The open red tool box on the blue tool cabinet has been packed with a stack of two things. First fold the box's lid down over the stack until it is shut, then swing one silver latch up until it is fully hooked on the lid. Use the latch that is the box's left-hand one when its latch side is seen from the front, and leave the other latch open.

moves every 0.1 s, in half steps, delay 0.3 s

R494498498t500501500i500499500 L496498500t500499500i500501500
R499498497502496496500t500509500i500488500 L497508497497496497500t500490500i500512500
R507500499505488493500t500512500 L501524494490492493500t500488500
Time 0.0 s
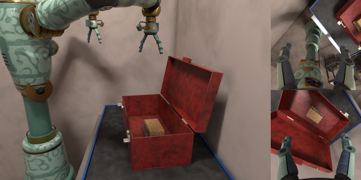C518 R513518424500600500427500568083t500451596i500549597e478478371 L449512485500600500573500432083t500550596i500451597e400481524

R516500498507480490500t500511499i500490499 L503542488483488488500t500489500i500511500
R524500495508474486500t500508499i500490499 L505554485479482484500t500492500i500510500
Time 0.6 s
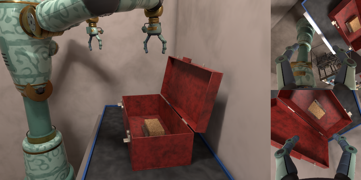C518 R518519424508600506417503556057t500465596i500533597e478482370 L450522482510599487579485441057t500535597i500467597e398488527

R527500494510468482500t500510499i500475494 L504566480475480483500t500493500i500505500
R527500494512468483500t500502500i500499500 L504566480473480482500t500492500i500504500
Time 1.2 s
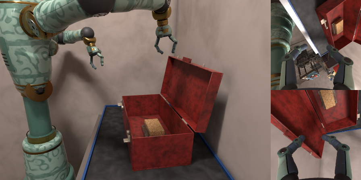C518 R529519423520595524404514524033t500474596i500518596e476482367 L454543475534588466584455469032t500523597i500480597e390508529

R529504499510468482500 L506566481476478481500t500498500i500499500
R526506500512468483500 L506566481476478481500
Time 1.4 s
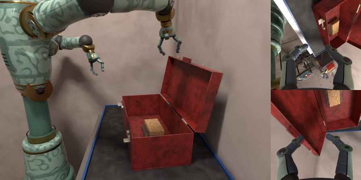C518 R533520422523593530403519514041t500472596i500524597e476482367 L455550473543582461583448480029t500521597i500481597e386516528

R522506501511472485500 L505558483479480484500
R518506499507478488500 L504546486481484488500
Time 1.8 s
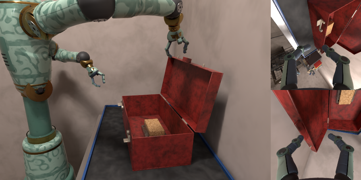C518 R539521423526587543405531494044t500472596i500527597e476485367 L457565469559567455576436504022t500517596i500484596e379530523

R496498500501498498500
L496498500
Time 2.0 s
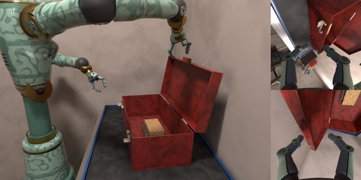C518 R542522423525585547407535488044t500472596i500527597e477487368 L458569468564562454573433512025t500518597i500482597e376536520

hold
hold
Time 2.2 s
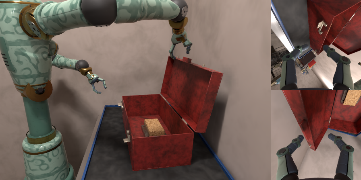C518 R542522423525584548407535487044t500472596i500527597e478488368 L458570467565561455572432513026t500519597i500482597e376537519

hold
L496498500
R492498499 L496496500
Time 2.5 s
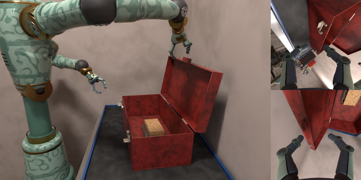C518 R542522423525584548407536487044t500472596i500527597e477488368 L458570468565561455573432513026t500519597i500482597e375537519

hold
R492496499
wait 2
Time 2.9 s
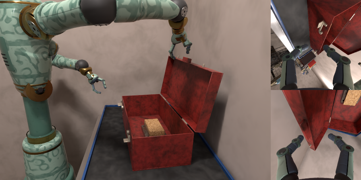C518 R542522423525584548407536487044t500472596i500527597e477487368 L458570468565561455573432513026t500519597i500482597e375537519

R507504505 L497506497496498498500t500496500i500504500
R518510510 L501516494493494495500t500495500i500505500
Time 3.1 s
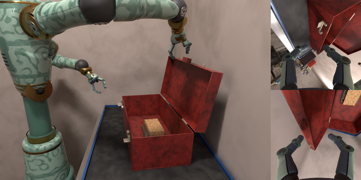C518 R541522423525584548407536487044t500472596i500527597e477487367 L458569468565561455573432513026t500519597i500482597e375537519

R522520514500498500500 L504526491490492493500t500495500i500505500
R521526516 L505534489487490490500t500495500i500505500e492524477
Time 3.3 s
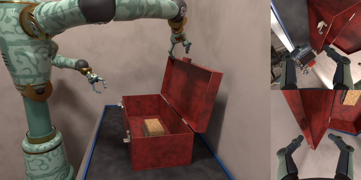C518 R541522423525584548407536487044t500472596i500527597e477487367 L458569468565561455573432513026t500519597i500482597e375537519

R511530516 L505536489485488489500t500495500i500505500
R496528509 L504536486485488489500t500495500i500505500
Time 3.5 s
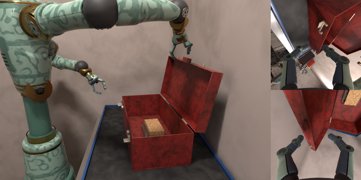C518 R544523424525584548407536487044t500472596i500527597e479491369 L458571467567559454571432516021t500516597i500484597e375539517

R478514499499500497500 L504536486485488489500t500497499i500505498
R463496495501500494500 L504536486487488490500t500486493i500520489
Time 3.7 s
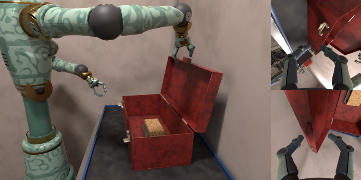C518 R546526425525584548407535486044t500472596i500527597e481497373 L459575466570555454568430521015t500513597i500487597e374542515

R441490494502498490500 L506536487487488490500t500494498i500508497
R425490492504498486500t500502500 L507536488487488490500t500488493i500517490
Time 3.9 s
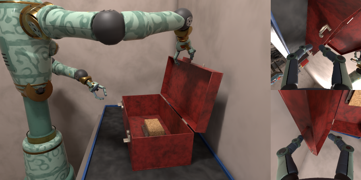C518 R547529427525584548408535486044t500472596i500527597e482499373 L460579465574549454565429528009t500510597i500490597e372545512

R418496488504500486500 L511534490485488489500t500495498i500507497
R420502487505500485500t500503500 L515532491485488489500t500501501i500498502
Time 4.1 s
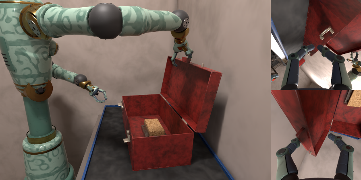C518 R544529426527584548408537486045t500471596i500527597e479493370 L461583463578544455561428535000t500505595i500496594e371548508

R427508488506500487500 L518528493487488490500t500504502i500495503
R435512489505500489500 L522522494488488493500
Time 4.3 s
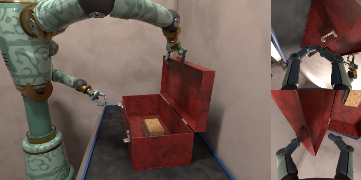C518 R537529426530582549410542485045t500471596i500527597e475479366 L462586462581539457556428541000t500504595i500497594e371550504

R441516490503500488500 L520514498490492493500
R443518491503500488500t500499500 L515506500493494495500t500500501
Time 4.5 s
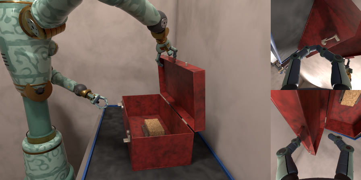C518 R529529424535579550413547486044t500472597i500527597e469471364 L464590461585533458552429547000t500505595i500497595e373552501

R443520495503498488500t500499500 Lt500499500
R446522499502496490500 L499498502
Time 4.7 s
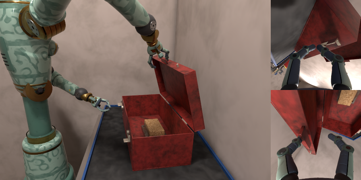C518 R522530423538577551415550487043t500473596i500527597e465466363 L467593460587529461547429553002t500507596i500494596e376553498

R445530500504498486500
R442544493503500477500
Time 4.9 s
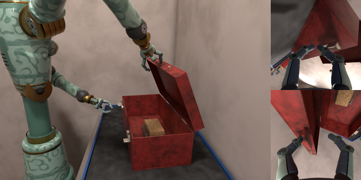C518 R516532422541575552417554488043t500473596i500527597e464459367 L469593460589526462545430556004t500508597i500493597e378553497

R439560489502502470500i500495500
R439574489502504466500
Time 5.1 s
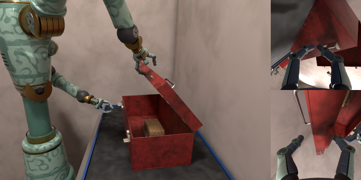C518 R511535421543573553419557487047t500472596i500531597e466450378 L469593461589526462544430556003t500507597i500493597e378553497

R444582489502504464500i500493500
R450588489502504464500
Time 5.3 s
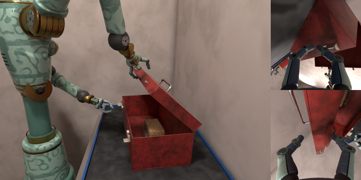C518 R505540421548569554423563488048t500472596i500531597e470450384 L469593461589526462544430556003t500507596i500493597e378553497

R459584493502504466500i500491499
R469574495502504470500
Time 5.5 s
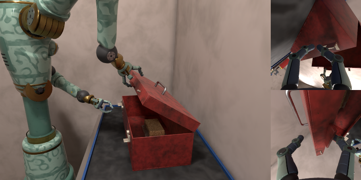C518 R499548420556563554431571489048t500472596i500531597e477459383 L469593461589526462544430556003t500507596i500493597e378553497

R478560499501502478500i500490499
R487548499499502487500i500490499 L496498500498500499500
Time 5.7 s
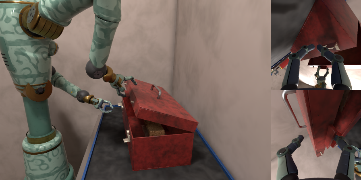C518 R494557419565554553440580491048t500472596i500532597e481476376 L469593461589526462544430556003t500507596i500493597e378553497

R491534501i500490499
R494524499501500498500i500490499
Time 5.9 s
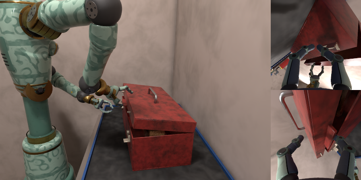C518 R491565418571547553449586492048t500472596i500531597e479491369 L469593460589526462544430556003t500507596i500493597e378553497

R496514500
Ri500496499
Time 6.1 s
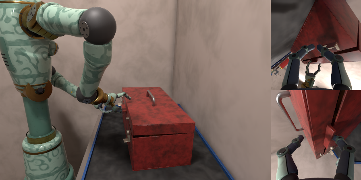C518 R490571418574543552454589493046t500472596i500530597e475500366 L469593460589526462544430556003t500507596i500493597e378553497

R498500499i500504501
Ri500506501
